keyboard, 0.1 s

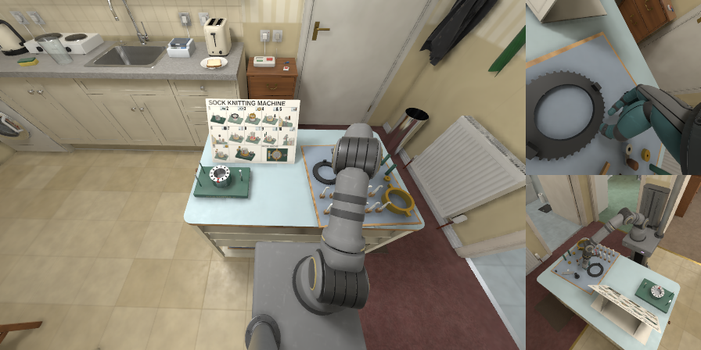R 359 639 537, 16 94 -30, -1 30 95, 11, tips 13 22 103, 14 54 105, 5 37 62. Base. Camera 698, 0 81 58, 100 0 0

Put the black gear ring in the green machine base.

> a6 f4 w4 k1 l1 x1 thumb 0 4 0 index 1 -5 -1
